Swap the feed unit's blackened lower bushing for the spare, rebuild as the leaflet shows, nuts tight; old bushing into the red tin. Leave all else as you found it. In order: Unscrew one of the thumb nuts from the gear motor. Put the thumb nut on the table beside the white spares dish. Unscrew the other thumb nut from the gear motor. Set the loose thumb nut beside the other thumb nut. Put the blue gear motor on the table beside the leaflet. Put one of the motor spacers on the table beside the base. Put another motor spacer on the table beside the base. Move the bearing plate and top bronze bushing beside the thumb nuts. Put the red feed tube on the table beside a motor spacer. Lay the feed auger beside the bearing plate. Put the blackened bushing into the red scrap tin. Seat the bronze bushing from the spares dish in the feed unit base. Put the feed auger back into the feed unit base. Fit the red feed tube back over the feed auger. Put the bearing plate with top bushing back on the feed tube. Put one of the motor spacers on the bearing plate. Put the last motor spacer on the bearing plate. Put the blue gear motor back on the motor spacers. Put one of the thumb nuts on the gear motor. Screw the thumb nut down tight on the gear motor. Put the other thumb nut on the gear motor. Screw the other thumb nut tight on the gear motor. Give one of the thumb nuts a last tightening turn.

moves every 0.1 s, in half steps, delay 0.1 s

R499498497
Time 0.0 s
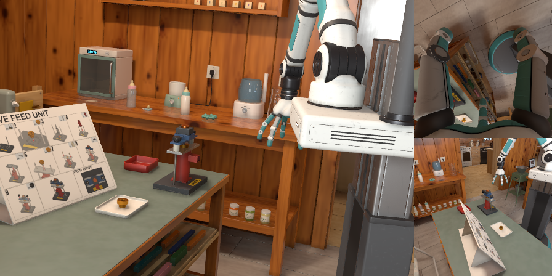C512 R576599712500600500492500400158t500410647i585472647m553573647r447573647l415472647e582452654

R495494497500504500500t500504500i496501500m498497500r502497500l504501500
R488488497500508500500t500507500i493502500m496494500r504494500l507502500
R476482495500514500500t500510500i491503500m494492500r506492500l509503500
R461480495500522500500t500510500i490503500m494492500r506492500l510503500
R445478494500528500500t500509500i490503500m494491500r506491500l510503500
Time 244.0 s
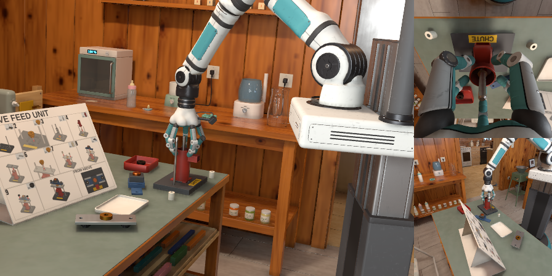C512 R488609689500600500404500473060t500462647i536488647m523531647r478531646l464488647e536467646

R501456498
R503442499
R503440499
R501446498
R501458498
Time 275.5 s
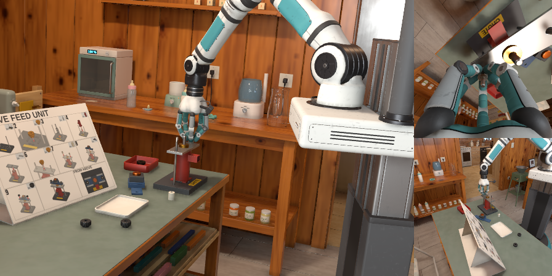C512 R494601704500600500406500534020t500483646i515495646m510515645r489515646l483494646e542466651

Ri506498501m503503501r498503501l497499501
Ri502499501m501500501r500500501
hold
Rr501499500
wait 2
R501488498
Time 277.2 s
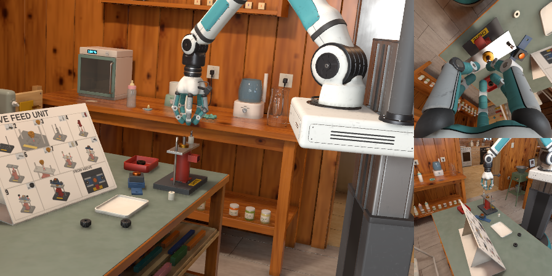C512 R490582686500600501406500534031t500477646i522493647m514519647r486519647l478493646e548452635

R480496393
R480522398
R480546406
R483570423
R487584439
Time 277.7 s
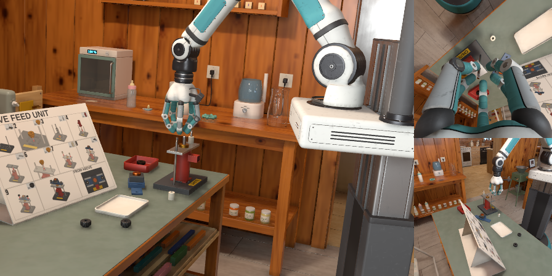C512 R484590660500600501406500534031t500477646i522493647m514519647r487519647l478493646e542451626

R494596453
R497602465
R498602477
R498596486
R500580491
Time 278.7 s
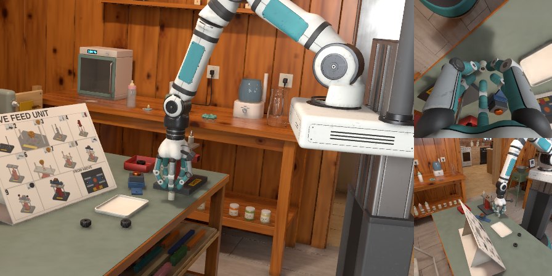C512 R482629651500600500406500534031t500477646i522493647m514519647r486519647l478493646e521474632

R502506501
hold
hold
hold
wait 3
R502508501
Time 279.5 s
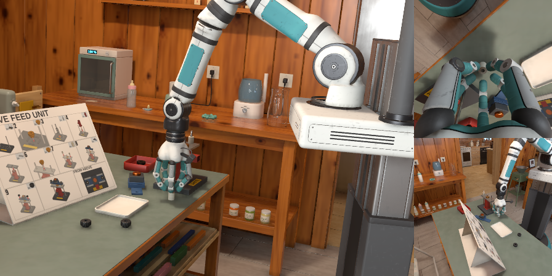C512 R482630651500600500406500534031t500477646i522493647m514519647r486519647l478493646e520475632

R502518501
R502520501500498500500
R503516499
R503512499
R500508500
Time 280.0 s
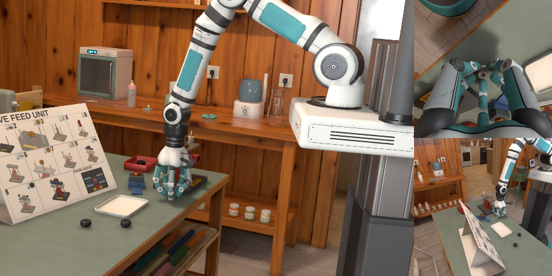C512 R482635651500600500406500534031t500477646i522493647m514519647r486519647l478493646e518479633

hold
R503500499
Rt500501500i498500500m498498500r501498500l501500500
Rt500504500i495501500m497496500r503496500l504501500
Rm497496500
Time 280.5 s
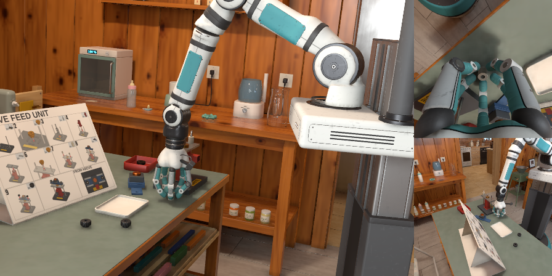C512 R482636651500600500406500534028t500478646i520493647m513517647r487518647l479493646e518479633

Rt500504500i495502500m496495500r503496500l504502500
Rt500504500i495502500m496495500r503496500l505502500
Rt500504500i495502500m496495500r503496500l505502500
Rt500504500i494502500m496495499r503495500l505501500
Rt500501500i498501499m498497499r501498499l501500499
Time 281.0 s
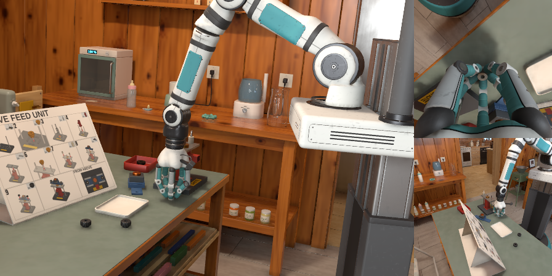C512 R482636651500600500406500534016t500483647i515495648m509512648r491513648l484495647e518479633

Rt500506496i490503494m494491493r506492494l509503494
Rt500512492i482506487m489484487r511485488l517506488
Rt500516490i478508484m486480484r514481485l522508485
Ri479508485m487482485r512482486
Ri480508486l522506486
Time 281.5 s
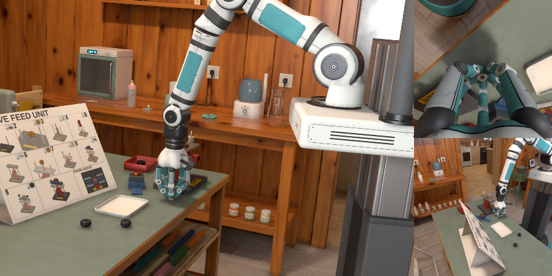C512 R482636651500600500406500534013t500485645i512495646m507511646r492512646l485496646e518479633

Rt500514492
Rm488482486
hold
R502490501
R502480501
R502466501
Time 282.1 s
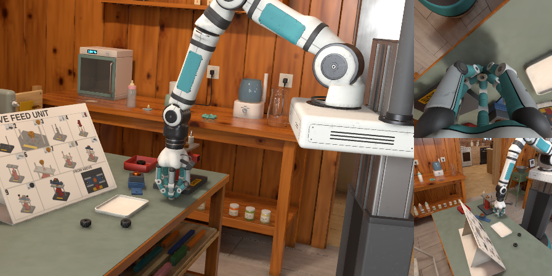C512 R482635651500600500406500534013t500484646i512495646m507511646r492512646l485495646e519478633

R502452501
R502434501
R501418503i480509486r511481486
R503406508
R503400512
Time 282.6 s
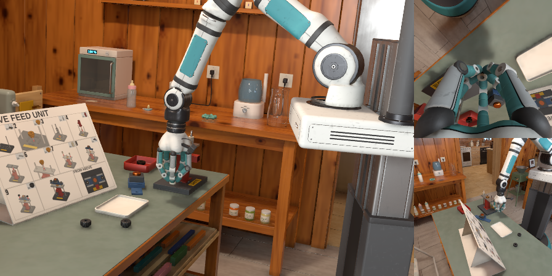C512 R482618651500600501406500533013t500484646i512495646m507511646r492512646l485495646e528464629

R502398519
R501400525498500499500
R501406536
R502414547
R503434555
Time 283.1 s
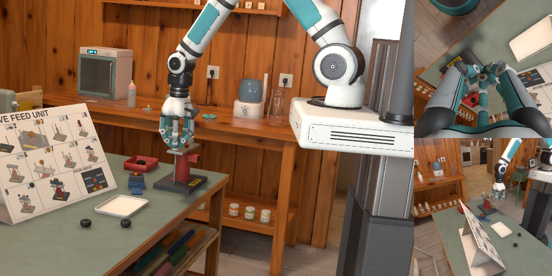C512 R482592659500600500406500533013t500484646i512495646m507511646r492512646l485495646e542451626

R501458558
R502484552
R503500541
R502508528i481509486m489482487r510480486
R502510514
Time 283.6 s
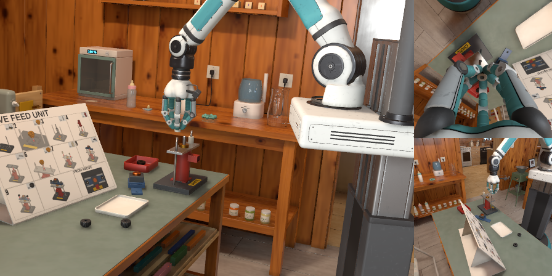C512 R482585672500600499406500533013t500484646i512495646m507511646r492512646l485495646e543452631

R502510505
R503508504
hold
hold
R501498498
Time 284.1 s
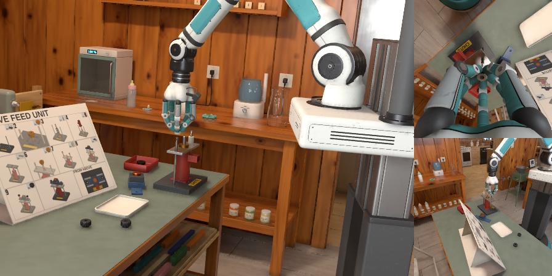C512 R482587673500600500406500534013t500484646i512495646m507511646r491512646l485495646e542453632

hold
hold
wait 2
R503504499
R503508499
R501508498
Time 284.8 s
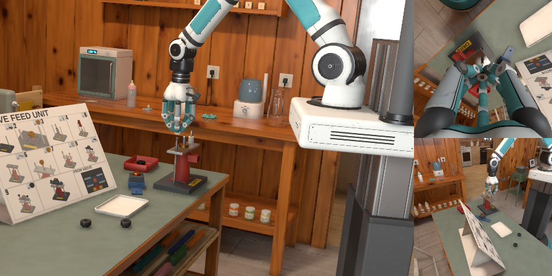C512 R482588673500600500406500534013t500484646i512495646m507511646r491512646l485495646e542454632

R501506498
R503506499
R503508499
R503508499
R503506499
